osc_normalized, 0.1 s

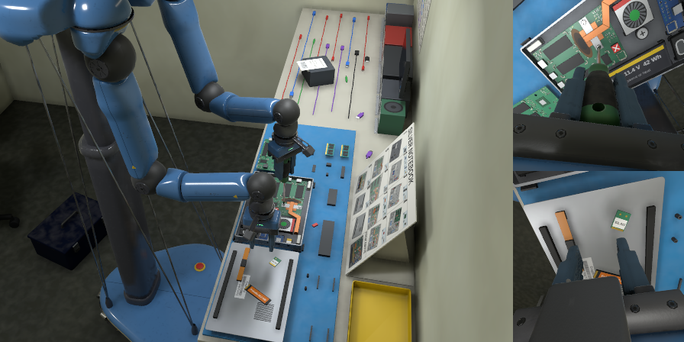R 434 -248 111, 0 0 -100, 100 -1 0, 44. L 457 -2 169, 0 0 -100, -68 -73 0, 33. Base. Camera 618 -1194 1259, -15 73 -67, 98 19 -1

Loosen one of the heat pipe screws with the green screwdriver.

[0.000, 0.000, 0.000, 0.000, 0.000, 0.000, 0.07, 0.001, 0.000, 0.016, 0.002, -0.001, -0.026, 0.49, 0.000, 0.000, 0.000]
